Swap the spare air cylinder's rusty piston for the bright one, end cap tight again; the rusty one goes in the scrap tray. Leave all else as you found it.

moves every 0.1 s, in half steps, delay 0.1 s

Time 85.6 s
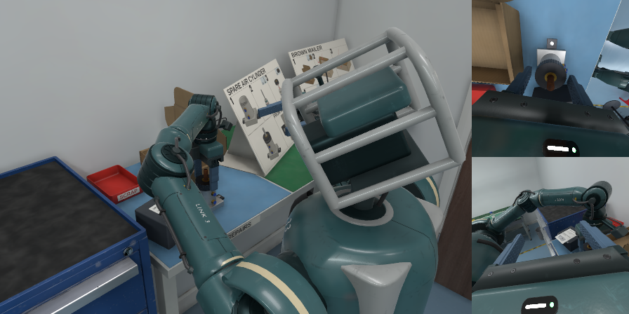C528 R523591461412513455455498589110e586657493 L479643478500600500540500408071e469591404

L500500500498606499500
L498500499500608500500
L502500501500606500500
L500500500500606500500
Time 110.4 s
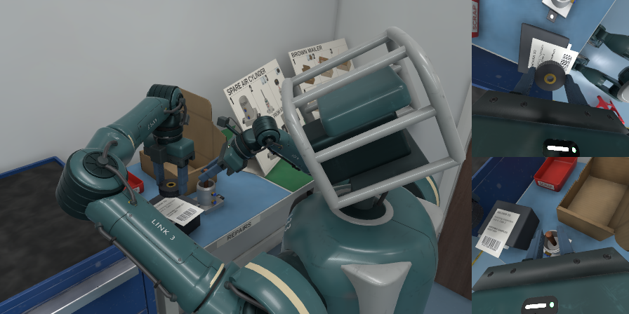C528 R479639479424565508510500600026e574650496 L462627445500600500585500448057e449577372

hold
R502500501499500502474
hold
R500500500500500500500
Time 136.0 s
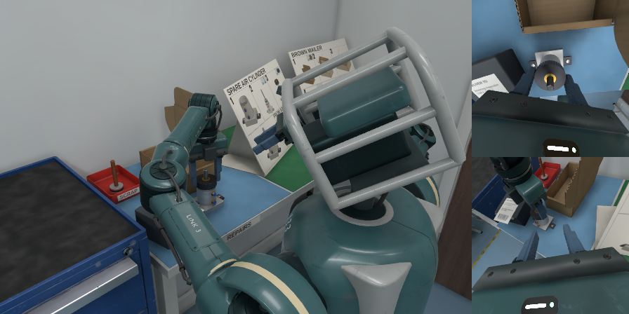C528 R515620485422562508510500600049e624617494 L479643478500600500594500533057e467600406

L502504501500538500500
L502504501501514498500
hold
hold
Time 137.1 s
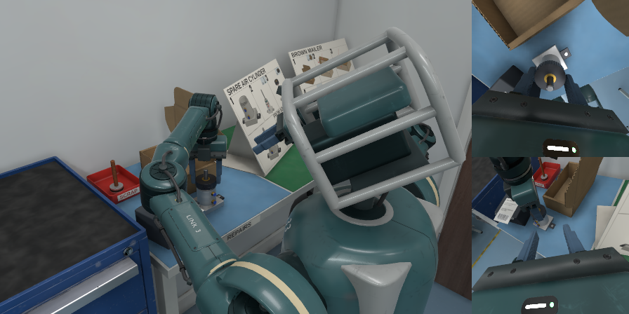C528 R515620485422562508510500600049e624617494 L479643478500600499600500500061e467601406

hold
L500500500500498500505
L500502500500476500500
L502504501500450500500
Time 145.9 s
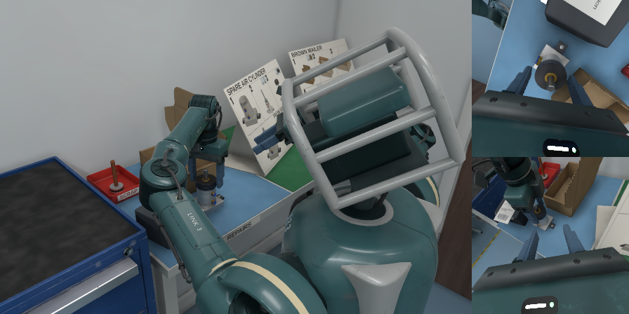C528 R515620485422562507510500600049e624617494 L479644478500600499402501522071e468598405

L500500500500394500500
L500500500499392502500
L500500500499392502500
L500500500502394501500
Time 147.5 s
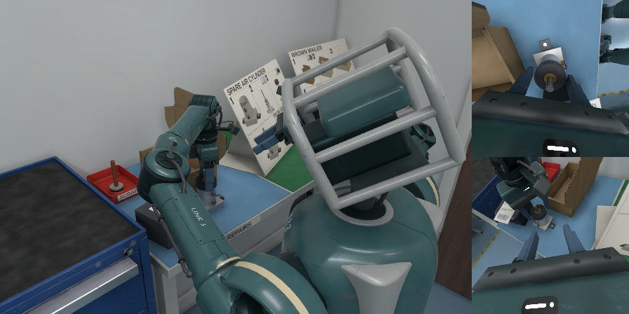C528 R515620485422562508510500600049e624617494 L480643478500600500529500404058e468594405

L500500500500502500490
L500500500498522499490
L500500500498550499490
L500500500500576500500
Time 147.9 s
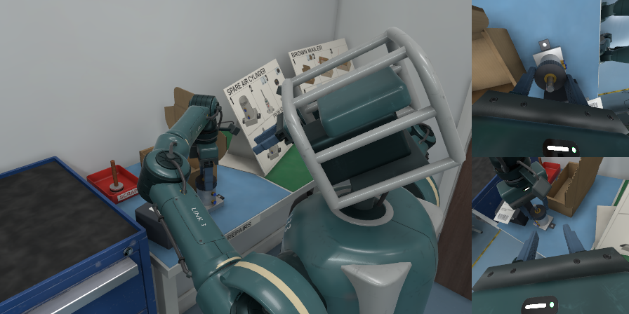C528 R515620485422562508510500600049e624617494 L480643478500600500517500402058e468595405

L500500500500596500500
L500500500500604500500
L500500500500606500500
L500500500498608499500
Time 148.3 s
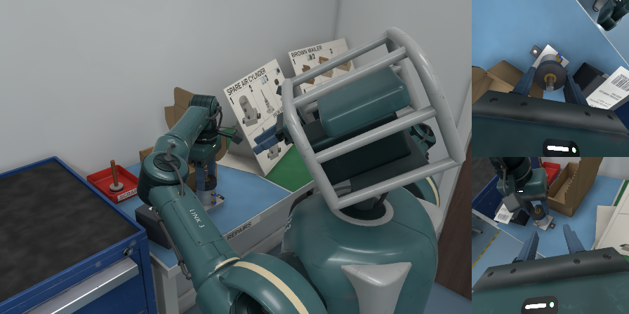C528 R515620485422562508510500600049e624617494 L480643478500600500457500410058e468596405

L499500502498608499500
L499500502500608500500
L501500503500608500500
L501500503501606498500
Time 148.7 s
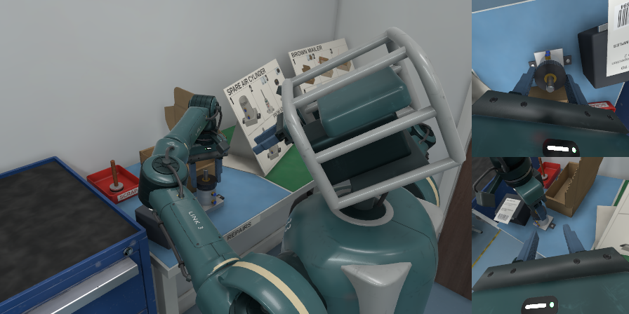C528 R515620485422562508510500600049e624617494 L479644478500600499402500480058e468598405

L501500503501608498500
L501500503501608498500
L502500501501606498500
L502500501501606498500
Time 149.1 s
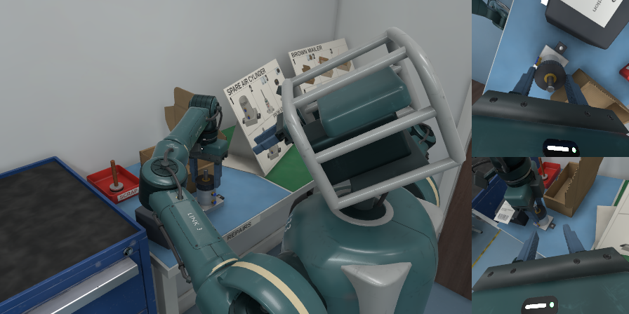C528 R515620485422562508510500600049e624617494 L479644478499600499418500557058e467599405

L502500501501608498500
L502500501499608497500
L502500501499608497500
L502500501499608497500
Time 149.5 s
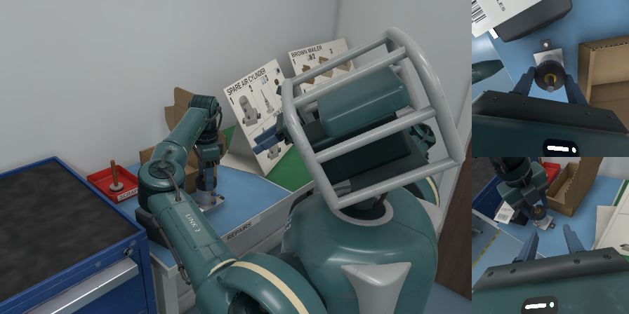C528 R515620485422562508510500600049e624617494 L479644478500600500475500597058e467600405

L502500501498608499500
L502500501498606499500
L502500501500608500500
L502500501500608500500
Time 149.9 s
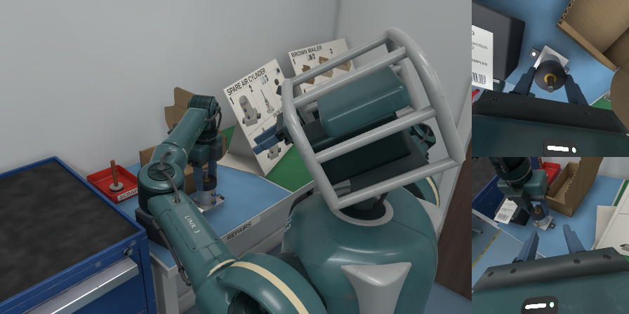C528 R515620485422562508510500600049e624617494 L479644478500600500553500585058e467601406

L502500501500606500500
L502500501500592500500
L502500501500572500500
L502498501500546500500
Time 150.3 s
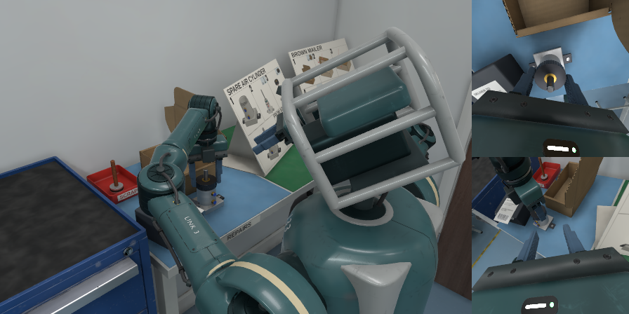C528 R515620485422562508510500600049e624617494 L479644478501600500599500517058e467602406

hold
hold
L500498500500500500510
L500498500500500500508
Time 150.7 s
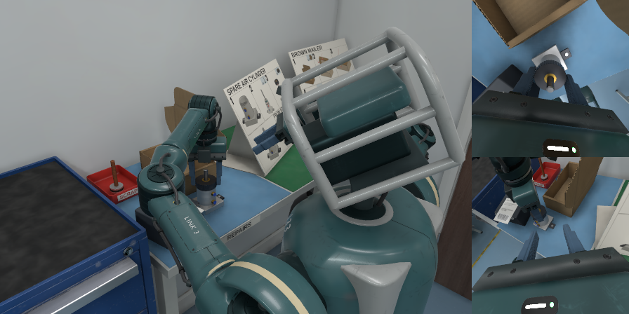C528 R515620485422562507510500600049e624617494 L479644478501600500600500503058e467602406

L500500500
hold
L500500500500498500505
L500500500500478500500
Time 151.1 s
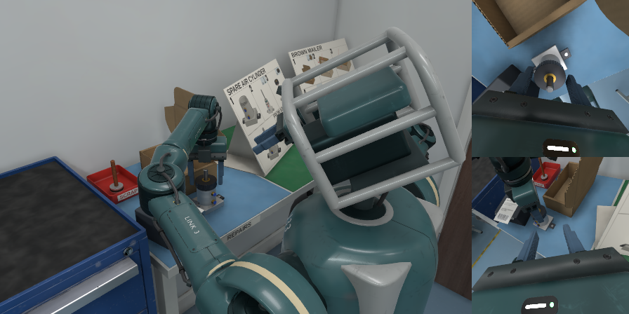C528 R515620485422562507510500600049e624617494 L480644478501600500600499503066e467602406

L500500500500450500500
L500500500500424500500
L500500500500404500500
L498500499500396500500
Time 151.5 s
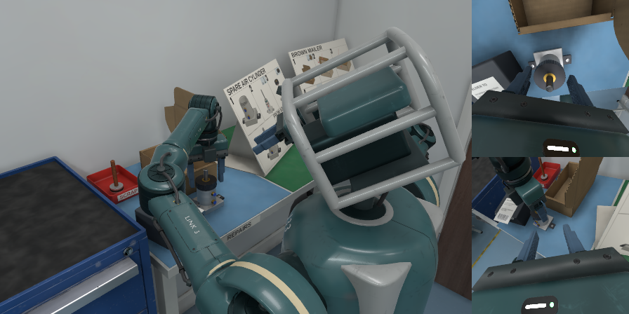C528 R515620485422562507510500600049e624617494 L480644478500600500589500546071e467602406

L498500499500394500500
L500500500500394500500
L500500500500392500500
L500500500500394500500
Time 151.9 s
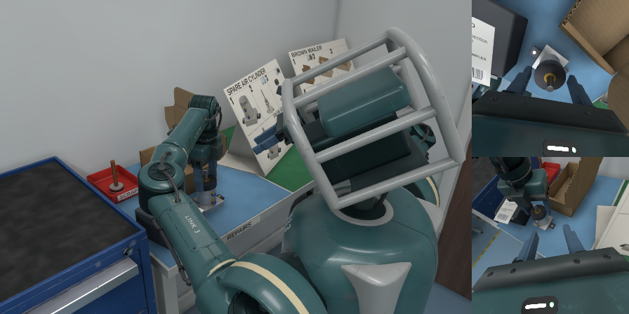C528 R515620485422562508510500600049e624617494 L479644478500600500528500596071e467601406

L500500500500394500500
L500500500500392500500
L500500500500394500500
L500500500500394500500
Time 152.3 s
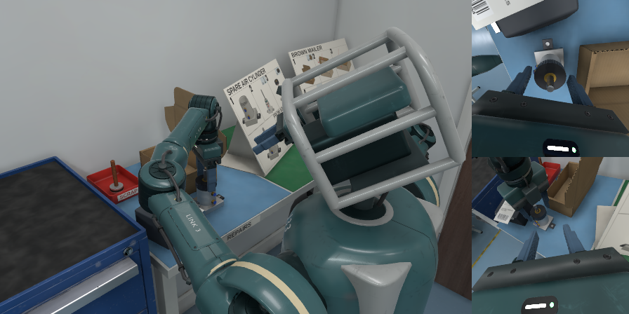C528 R515620485422562508510500600049e624617494 L479644478500600500441500581071e467600406

L500500500500394500500
L500500500500392500500
L500500500500392500500
L500500500500394500500
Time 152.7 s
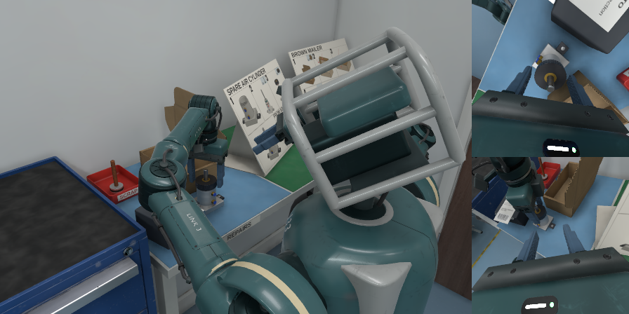C528 R515620485422562507510500600049e624617494 L479644478500600500401500512071e467599405

L500500500500394500500
L501500498500394500500e501484496
L501500498499392502500
L500500500499392502500
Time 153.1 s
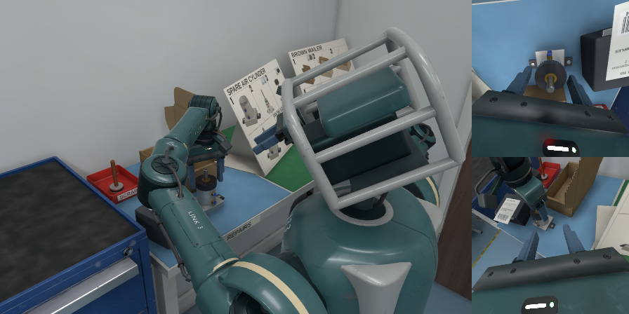C528 R515620485422562507510500600049e624617494 L479644478500600500417500444071e467597405

L500500500500394500500
L500500500500394500500
L500500500500394500500
L500500500500408500500
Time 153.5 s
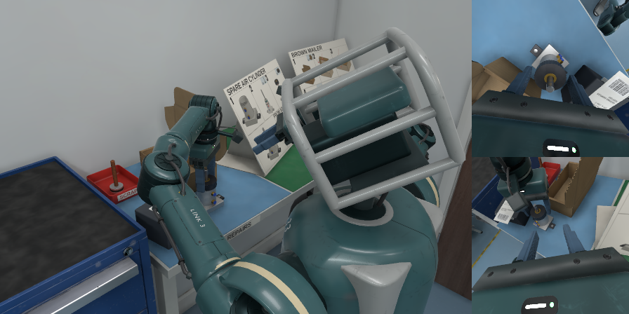C528 R515620485422562508510500600049e624617494 L480644478500600500493500400071e468595405

L500500500500426500500
L500500500500456500500
L500500500500484500500
hold
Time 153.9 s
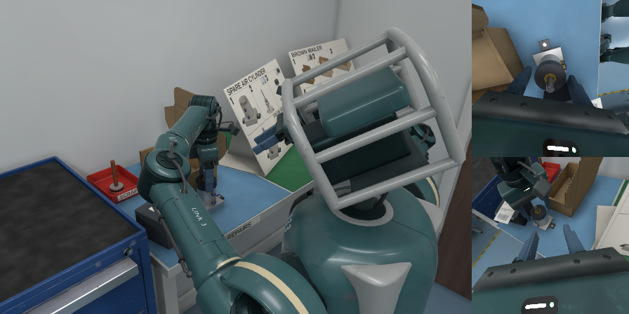C528 R515620485422562507510500600049e624617494 L480644478500600500528500404071e468594405

L500500500500500500460
L500500500500500500460
L500500500500500500460
L500500500500500500460
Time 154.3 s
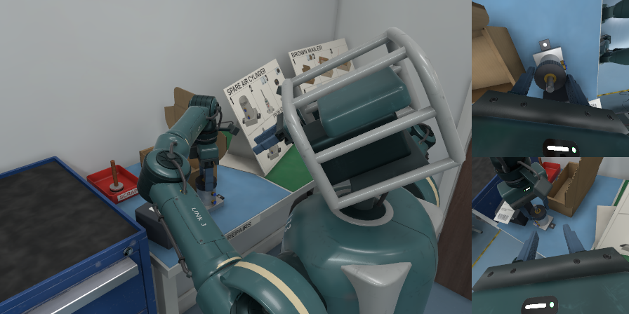C528 R515620485422562507510500600049e624617494 L480644478500600500529500404058e468594405

L500500500500502500490
L500500500500522500490
L500500500500550500490
L500500500500576500500
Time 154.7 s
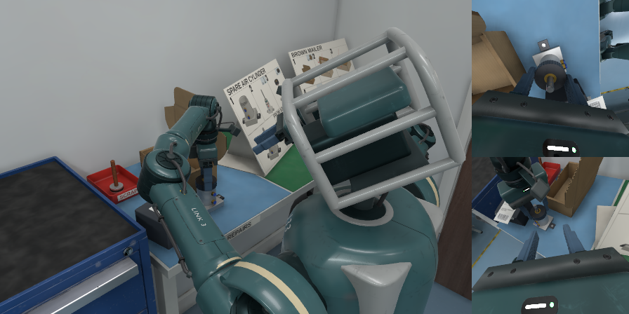C528 R515620485422562507510500600049e624617494 L480644478500600500511500401057e468595405

L500500500500596500500
L500500500500604500500
L500500500500606500500
L500500500500608500500
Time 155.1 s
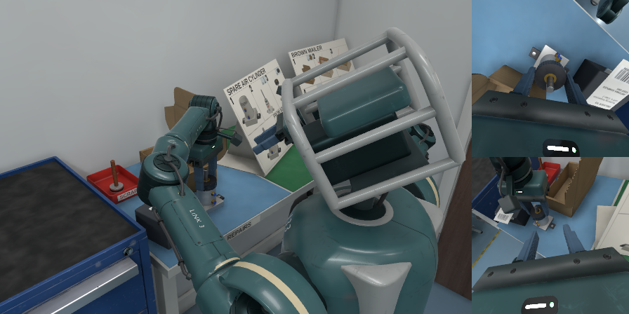C528 R515620485422562507510500600049e624617494 L480644478500600500439500421057e468596405

L500500500500608500500
L499500502498606499500
L501500503498606499500
L501500503501608498500
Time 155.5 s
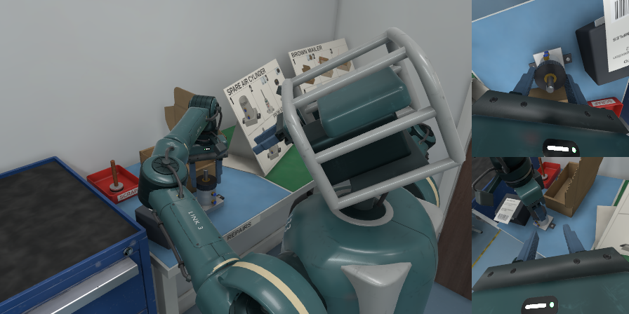C528 R515620485422562508510500600049e624617494 L479644478500600499401500490057e468598405

L501500503503608499500
L502500501501608498500
L502500501501608498500
L502500501501608498500
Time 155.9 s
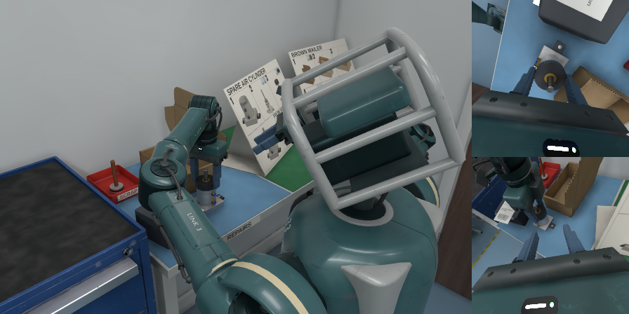C528 R515620485422562507510500600049e624617494 L479644478500600499424500565057e467599405

L502500501501608498500
L502500501498606499500
L502500501498608499500
L502500501499606497500
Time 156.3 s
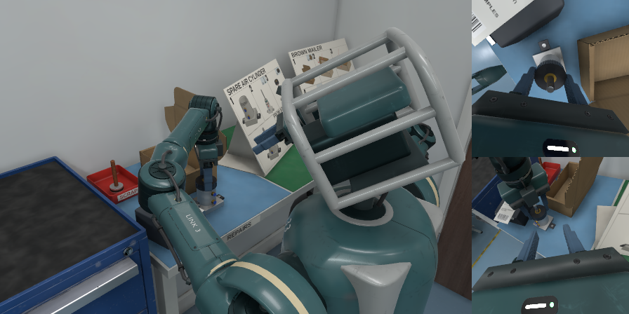C528 R515620485422562508510500600049e624617494 L479644478500600500496500600057e467600406

L502498501501606498500
L502498501500608500500
L502498501500608500500
L502498501500608500500
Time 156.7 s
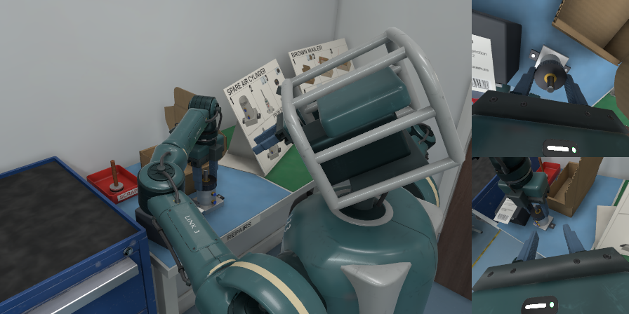C528 R515620485422562508510500600049e624617494 L479644478500600500562500579057e467601406

L502498501500606500500
L502498501500592500500
L502498501500574500500
L502498501500544500500
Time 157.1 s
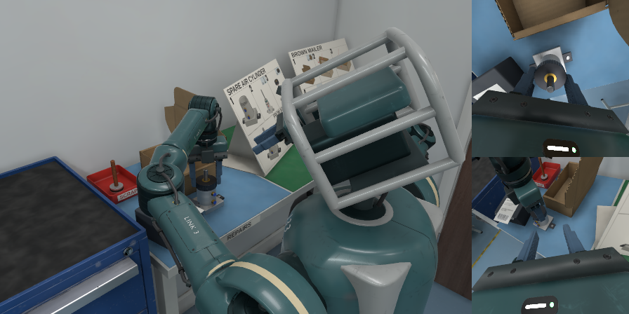C528 R515620485422562507510500600049e624617494 L479644478500600500599500511057e466602406

L502498501500516500500
hold
hold
L502498501500500500510
L502498501500500500509
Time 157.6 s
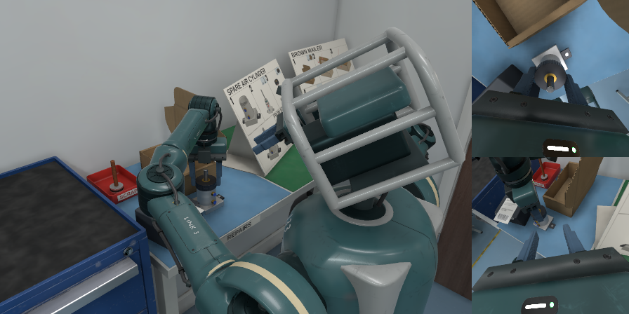C528 R515620485422562507510500600049e624617494 L479644478500600500600500503057e466602406

hold
hold
L498502499500490500505
L498502499500464500500
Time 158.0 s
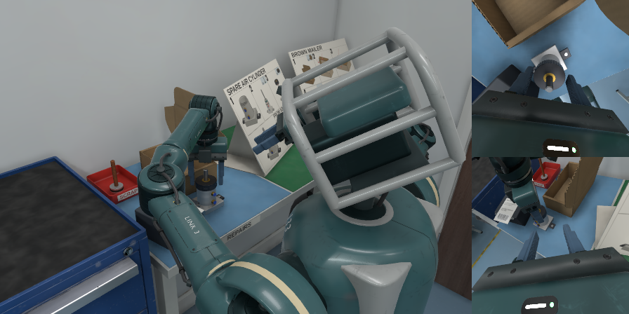C528 R515620485422562507510500600049e624617494 L480644478500600500600500503066e467602406

L500500500500436500500
L500500500500414500500
L500500500500400500500
L500500500500394500500
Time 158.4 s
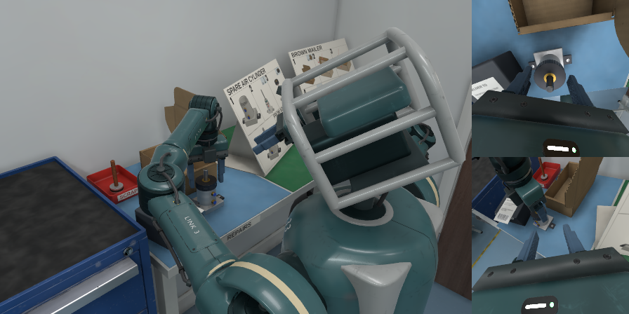C528 R515620485422562507510500600049e624617494 L480644478500600500589500545071e467601406

L500500500500392500500
L500500500500394500500
L500500500500394500500
L500500500500392500500
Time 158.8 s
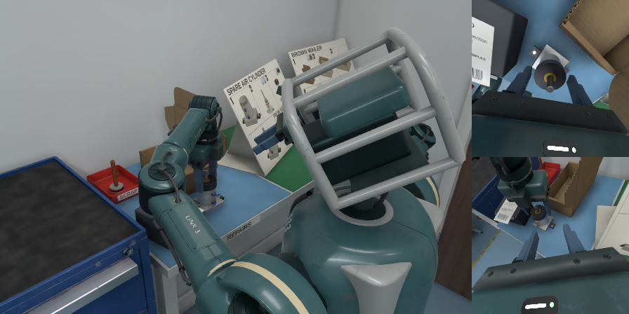C528 R515620485422562508510500600049e624617494 L480644478500600500519500598071e467601406

L500500500500392500500
L500500500500394500500
L500500500500394500500
L500500500500394500500
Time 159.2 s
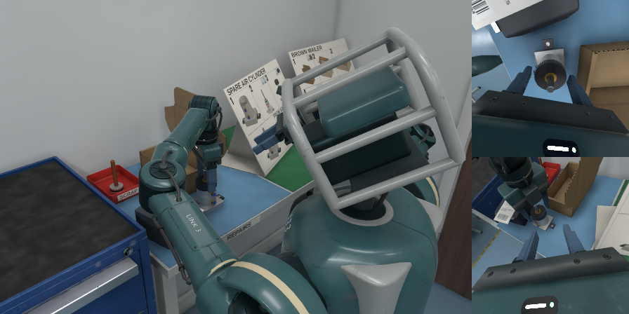C528 R515620485422562508510500600049e624617494 L480644478500600499450501586071e467600406

L500500500500394500500
L500500500500394500500
L500500500499392502500
L500500500499394502500
